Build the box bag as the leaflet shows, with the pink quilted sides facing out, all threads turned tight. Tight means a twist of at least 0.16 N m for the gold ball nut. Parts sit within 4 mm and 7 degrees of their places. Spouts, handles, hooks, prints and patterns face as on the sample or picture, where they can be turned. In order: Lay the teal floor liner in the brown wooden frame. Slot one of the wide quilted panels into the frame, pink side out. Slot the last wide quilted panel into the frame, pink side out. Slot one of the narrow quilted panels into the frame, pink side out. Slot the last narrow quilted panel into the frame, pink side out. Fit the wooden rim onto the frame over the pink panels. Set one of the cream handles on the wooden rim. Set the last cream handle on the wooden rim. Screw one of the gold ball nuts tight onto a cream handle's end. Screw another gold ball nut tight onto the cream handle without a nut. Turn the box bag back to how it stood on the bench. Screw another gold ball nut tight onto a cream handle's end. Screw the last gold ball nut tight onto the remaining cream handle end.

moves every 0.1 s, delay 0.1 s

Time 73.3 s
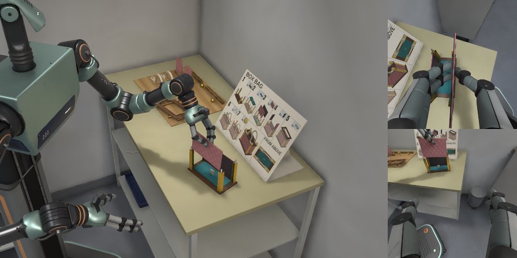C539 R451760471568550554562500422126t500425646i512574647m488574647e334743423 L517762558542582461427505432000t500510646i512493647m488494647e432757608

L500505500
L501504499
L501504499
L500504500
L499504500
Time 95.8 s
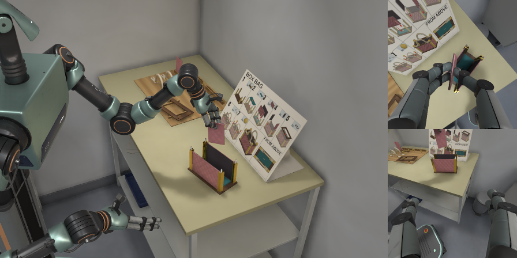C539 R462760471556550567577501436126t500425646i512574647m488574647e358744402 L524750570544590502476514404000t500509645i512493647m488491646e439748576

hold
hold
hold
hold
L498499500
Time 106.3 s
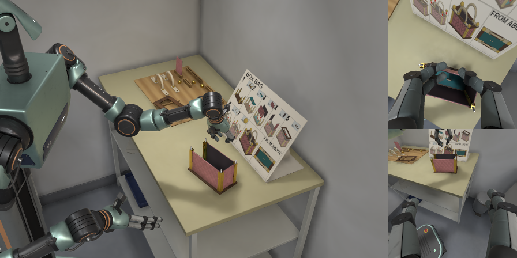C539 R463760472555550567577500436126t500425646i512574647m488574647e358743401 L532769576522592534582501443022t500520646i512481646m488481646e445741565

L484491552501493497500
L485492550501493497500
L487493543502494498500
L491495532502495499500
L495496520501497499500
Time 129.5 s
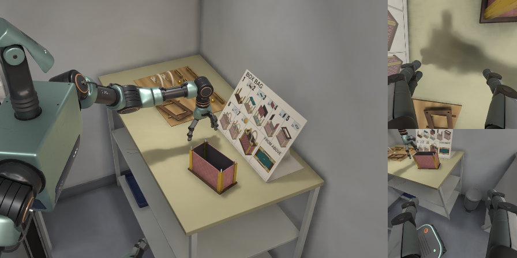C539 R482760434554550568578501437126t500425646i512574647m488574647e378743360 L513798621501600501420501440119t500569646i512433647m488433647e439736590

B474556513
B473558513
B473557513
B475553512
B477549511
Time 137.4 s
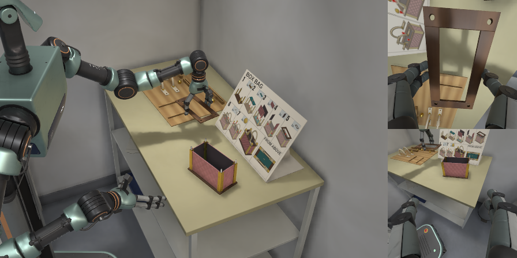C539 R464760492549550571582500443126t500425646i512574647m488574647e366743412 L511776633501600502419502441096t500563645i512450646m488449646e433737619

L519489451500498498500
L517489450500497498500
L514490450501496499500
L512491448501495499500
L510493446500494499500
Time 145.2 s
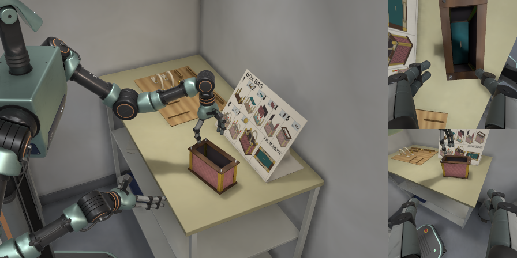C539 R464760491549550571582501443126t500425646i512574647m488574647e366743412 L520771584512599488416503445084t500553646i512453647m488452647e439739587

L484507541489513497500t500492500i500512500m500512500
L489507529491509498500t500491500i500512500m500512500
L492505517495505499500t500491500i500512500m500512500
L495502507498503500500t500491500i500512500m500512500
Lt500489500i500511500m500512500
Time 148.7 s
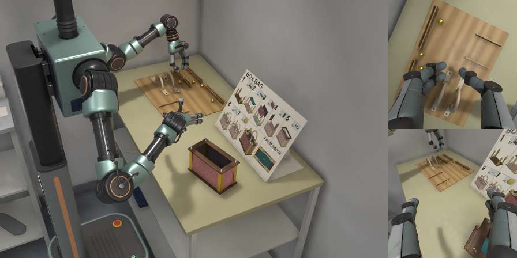C539 R493760595511550586599500487126t500425646i512574647m488574647e443743480 L488774714525595480436500423023t500521646i512481647m488480647e410744685

L481507514496506496500
L474510519495508495500
L466513524493511494500
L462514527492512493500
L460515529491512492500
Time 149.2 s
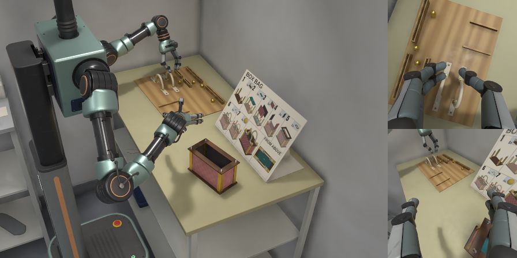C539 R493760595511550586599500487126t500425646i512574647m488574647e443743480 L476779723528590467426499433023t500521646i512481647m488480647e399744693

L461515528491512492500
L465514524492511493500
L471512519493509495500
L479508513495506497500
L487504507497504498500
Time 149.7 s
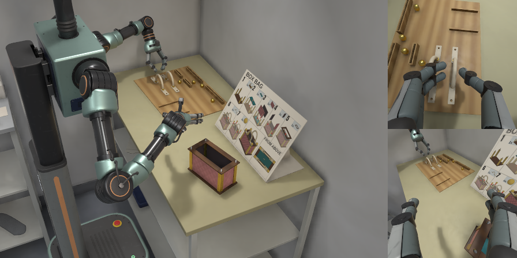C539 R493760595511550586599500487126t500425646i512574647m488574647e443743480 L458787736531580448414500449023t500521646i512481647m488480647e390737703

L494501503
hold
L499499499
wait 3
L500499498
hold
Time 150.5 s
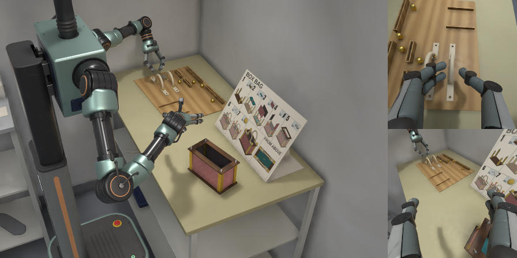C539 R493760595511550586599500487126t500425646i512574647m488574647e443743480 L455788737530579446413500451023t500521646i512481647m488480647e391735704

L500499498
hold
hold
hold
L499504500
L499509500500501499500
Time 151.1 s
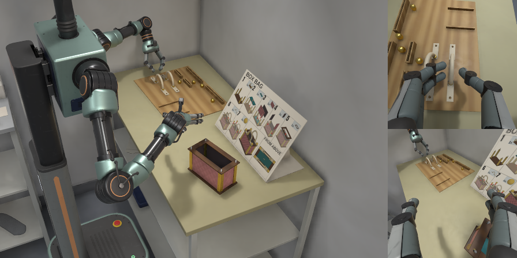C539 R493760595511550586599500487126t500425646i512574647m488574647e443743480 L456788737530579446413500451023t500521646i512481647m488480647e391735704

L499513500
L499515500
L499514500
L500510499
L499505499
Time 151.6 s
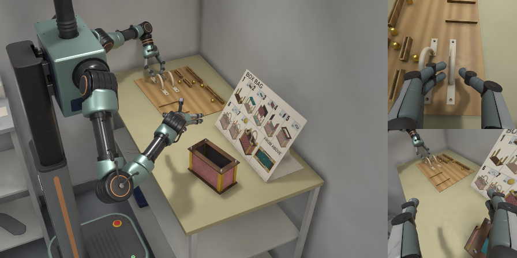C539 R493760595511550586599500487126t500425646i512574647m488574647e443743480 L456796738530578446413501452023t500521646i512481647m488480647e395734704

L499501499
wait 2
Lt500495500i500505500m500505500
Lt500494500
Lt500494500i500506500m500505500
Lt500494500i500506500m500506500
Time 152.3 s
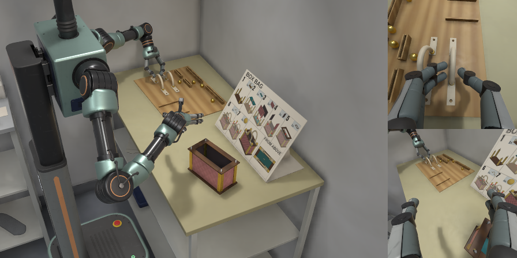C539 R493760595511550586599500487126t500425646i512574647m488574647e443743480 L456796738530578446412501452015t500516646i512484647m488484647e395734704

Lt500494500i500506500m500506500
Lt500494500i500506500m500506500
Lt500498499i500502499m500502499
Lt500495497i500504498m500503498
Lt500493496i500505497m500504497
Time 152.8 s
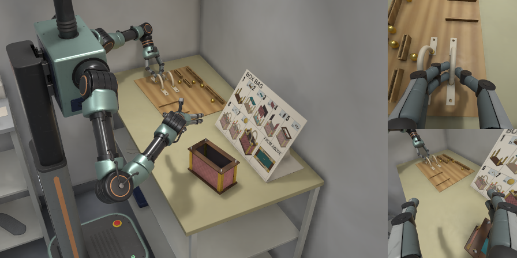C539 R493760595511550586599500487126t500425646i512574647m488574647e443743480 L456796738530578446413501452007t500513647i512488648m488488648e395734704

Li500506498m500505498
L499498499
L499495499t500494498
L499490499
L499484499
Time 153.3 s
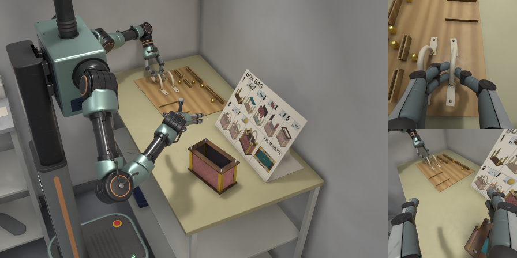C539 R493760595511550586599500487126t500425646i512574647m488574647e443743480 L456795738530578446413501452006t500512645i512488647m488488647e394734704

L499481499
L499482499
L499487499
L499493499
hold
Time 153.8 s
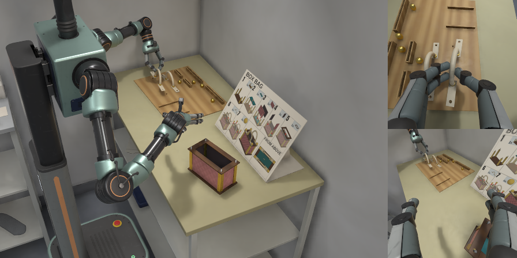C539 R493760595511550586599500487126t500425646i512574647m488574647e443743480 L456788738530579446413501452006t500511645i512488647m488488647e392734705

hold
hold
L501497497500497500500
L504494494500494500500
L509489489501489499500
L514484484501484498500
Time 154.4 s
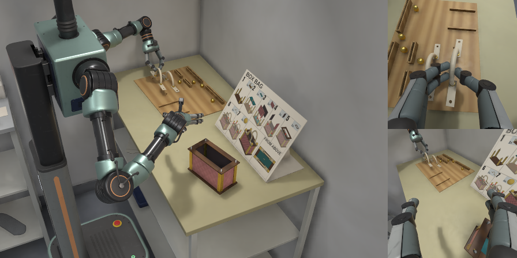C539 R493760595511550586599500487126t500425646i512574647m488574647e443743480 L457787737532579447415500448006t500511645i512488647m488488647e389736704

L517480479502480497500
L520477475502477497500
L519478475501478497500
L516482479501481497500
L511487485501486498500
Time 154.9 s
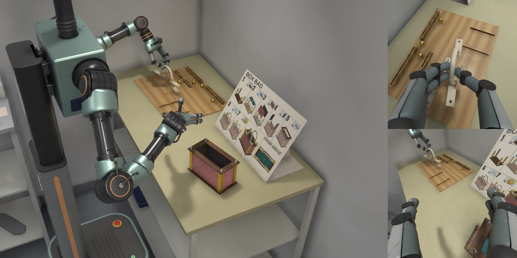C539 R493760595511550586599500487126t500425646i512574647m488574647e443743480 L466777726551579465438506422006t500511645i512488647m488488647e373743700

L506491490500491499500
L503495496500496499500
hold
L499499499t500495498i500507497
hold
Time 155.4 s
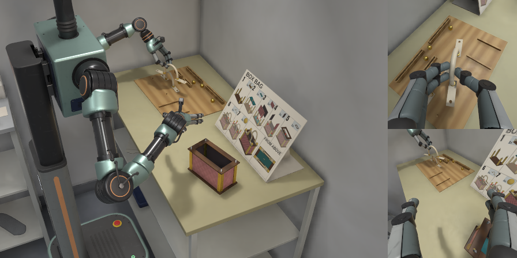C539 R493760595511550586599500487126t500425646i512574647m488574647e443743480 L470773722557578474451508413006t500511645i512488647m488488647e369745698

hold
B499499494
B497497483
B495494470
B493491458
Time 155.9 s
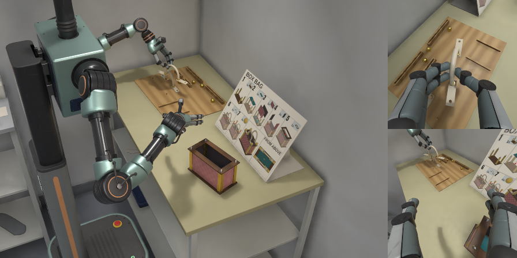C539 R493760593513550586599500485126t500425646i512574647m488574647e441743478 L473773720557578473449508414006t500512645i512489647m488488647e371745698

B491489446
B489488438
B488486430
B487485425
B487485424
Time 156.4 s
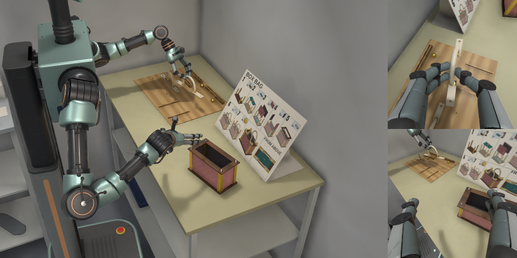C539 R492760562530550581594500465126t500425646i512574647m488574647e416743461 L498773691550578462432508427006t500512645i512489647m488488647e394745691

B487486424
B487486424
B488486429
B489487437
B491489446
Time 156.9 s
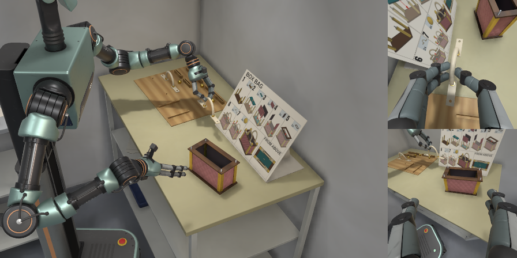C539 R479760523552550570580500440126t500425646i512574647m488574647e379743447 L520773646537578449415508448006t500512645i512489647m488488647e421745674

B493492455
B495494467
B497496481
hold
hold
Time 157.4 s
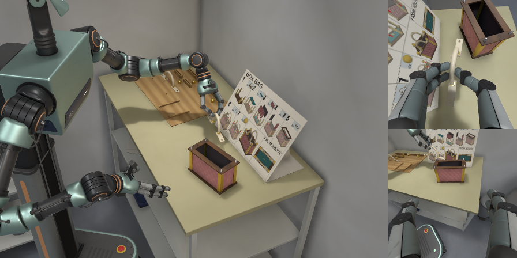C539 R468760504561550561570500429126t500425646i512574647m488574647e357743444 L527773619530578445408508462006t500512645i512489647m488488647e433745662

hold
hold
hold
hold
L499496495500498500500
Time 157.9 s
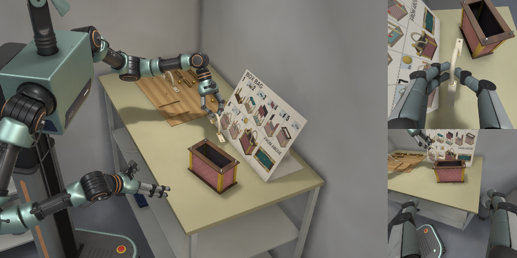C539 R468760505561550561570500429126t500425646i512574647m488574647e358743444 L527773620530578444408508462006t500512645i512489647m488488647e433745662

L501492488500496500500
L502487477500492499500
L503483467500488499500
L503480457499485498500
L502478452499485498500
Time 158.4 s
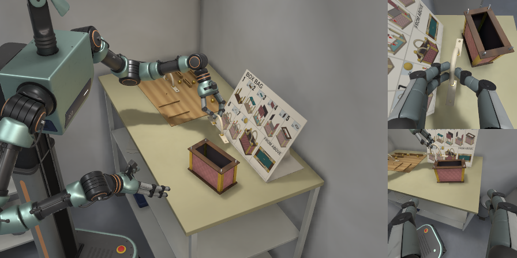C539 R468760505561550561570500429126t500425646i512574647m488574647e358743444 L528769611536577448413508451006t500512645i512489647m488488647e433749657

L499479450499485498500
L496482450500486498500
L493490454500488499500
L492498460501491500500
L493503471501494500500
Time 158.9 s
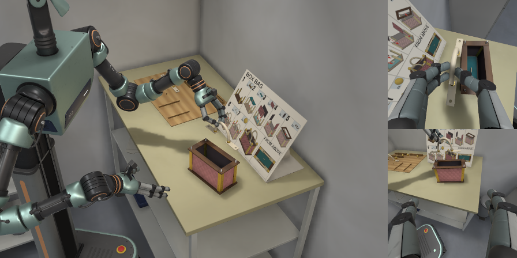C539 R468760505561550561570500429126t500425646i512574647m488574647e358743444 L528760583552576460430510429006t500512645i512489647m488488647e433761617

L496503484501496500500
L498502494
hold
hold
hold
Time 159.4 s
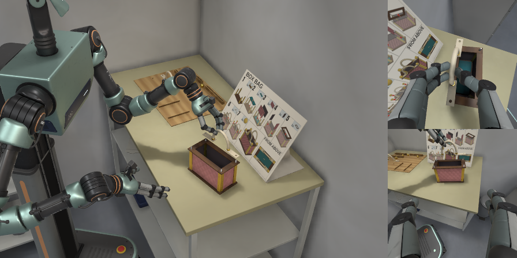C539 R468760505561550561570500429126t500425646i512574647m488574647e358743444 L527761576553576463434511426006t500512645i512489647m488488647e431762609

hold
hold
hold
L499499502
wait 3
L500503501501499501500
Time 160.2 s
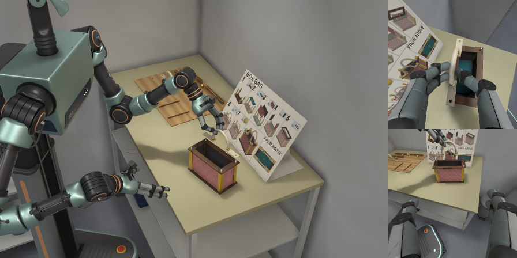C539 R468760505561550561570500429126t500425646i512574647m488574647e358743444 L527761576553576463434511426006t500512645i512489647m488488647e431762609

L500507501
L500508501
L500508502501499500500
hold
L499501501
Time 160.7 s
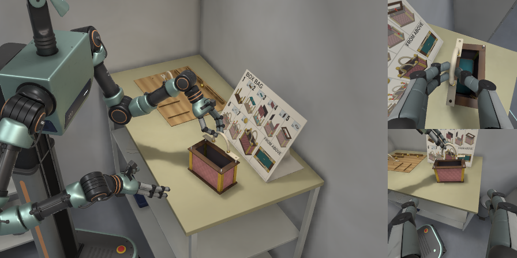C539 R468760505561550561570500429126t500425646i512574647m488574647e358743444 L527765577553577465434511425006t500512645i512489647m488488647e430762608

hold
hold
L498500500
L498502500
L499503500
L499504501
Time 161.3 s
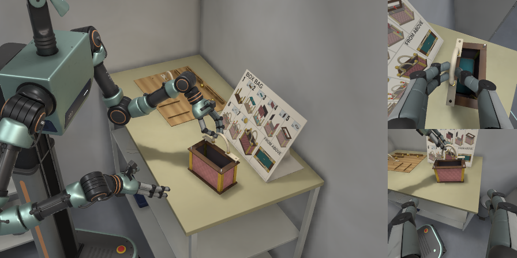C539 R468760505561550561570500429126t500425646i512574647m488574647e358743444 L527766577553577466435511425006t500512645i512489647m488488647e429763608

L499505501
L499504501
hold
L499500501
hold
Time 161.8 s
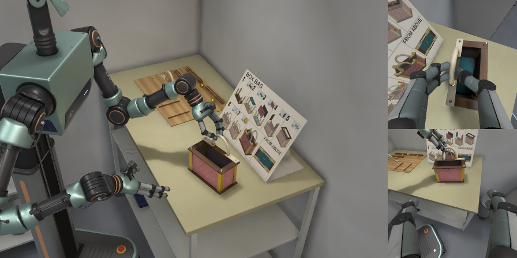C539 R468760505561550561570500429126t500425646i512574647m488574647e358743444 L527768577553577465435511425006t500512645i512489647m488488647e428763608

hold
L499502501
L499504501
hold
hold
L499500500t500497499i500505498m500504499
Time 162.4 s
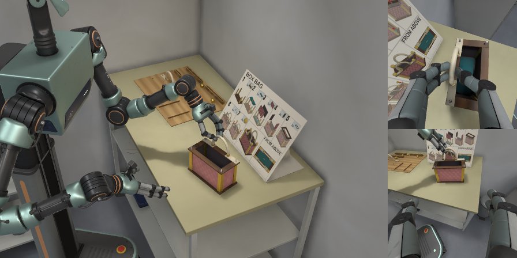C539 R468760505561550561570500429126t500425646i512574647m488574647e358743444 L527769577553577465435511425006t500512645i512489647m488488647e428763608

Lt500499500i500502500m500501500
Lt500501500i500499500m500499500
L499500501t500502500i500498500m500498500
Lt500503500i500497500m500496500
Lt500504500i500495500m500495500
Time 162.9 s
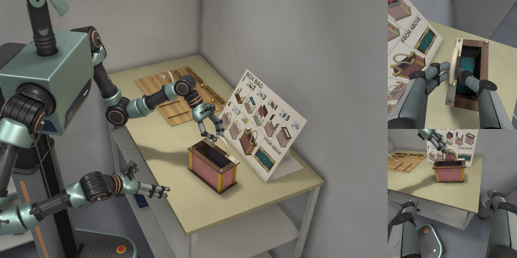C539 R468760505561550561570500429126t500425646i512574647m488574647e358743444 L527769577553577466435511425010t500514646i512487647m488486647e427763608

Lt500507500i500493500m500494500
hold
hold
hold
hold
L499495501
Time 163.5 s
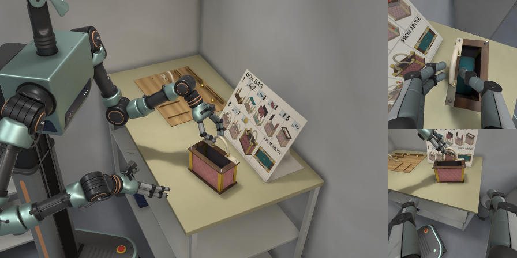C539 R468760505561550561570500429126t500425646i512574647m488574647e358743444 L527769577553577466435511425023t500521646i512480647m488480647e427763608

L499490501
L499484501
L500481501
L500482501
L499488501
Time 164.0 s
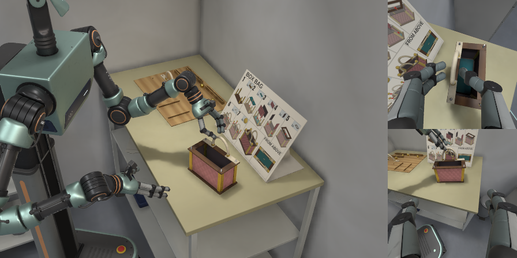C539 R468760505561550561570500429126t500425646i512574647m488574647e358743444 L527764577553577466435512425024t500521646i512480647m488480647e430762608

L499494501
L499497500
hold
hold
L496499506501502502500
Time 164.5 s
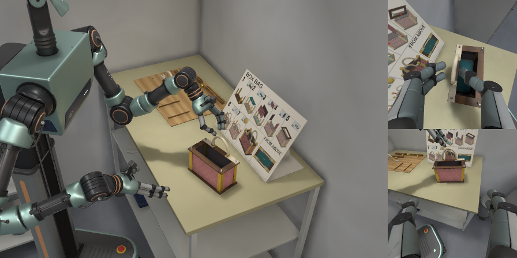C539 R468760505561550561570500429126t500425646i512574647m488574647e358743444 L527761577553577465435511425024t500521646i512480647m488480647e432761607

L491498513503505503500
L484497524506509505500
L479497533508513507500
L477497542509516507500
L478500548509519507500
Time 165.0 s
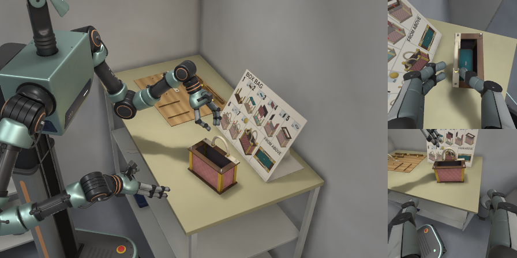C539 R468760505561550561570501429126t500425646i512574647m488574647e358743444 L521760585543584466425512435024t500521646i512480647m488480647e435761619

L484505551507521506500
L491510552505522505500
L497513553501522504500
L499514552498522503500
L497511552498522502500
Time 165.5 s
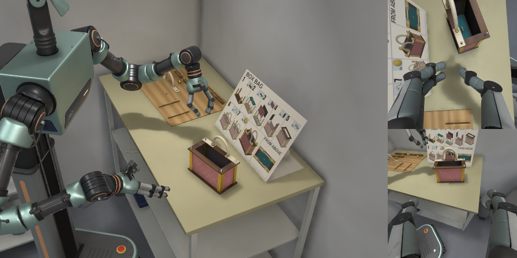C539 R468760505561550561570500429126t500425646i512574647m488574647e358743444 L514764612521591464405510470024t500521646i512480647m488480647e435748656

L493509551499523502500
L485506551500525502500
L478503547501525502500
L472502544502527501500
L469501540501529501500
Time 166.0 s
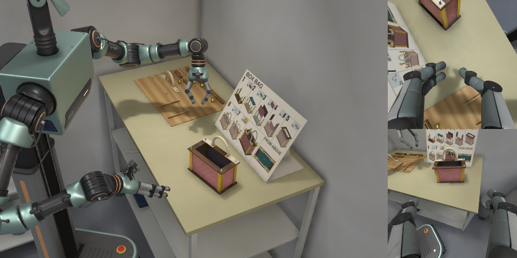C539 R468760505561550561570500429126t500425646i512574647m488574647e358743444 L508769640499591458401505513024t500521646i512480647m488480647e431733674

L470502533500529501500
L474503525499526501500
L482502515499518501500
L488501509500511500500
L494500503500506500500
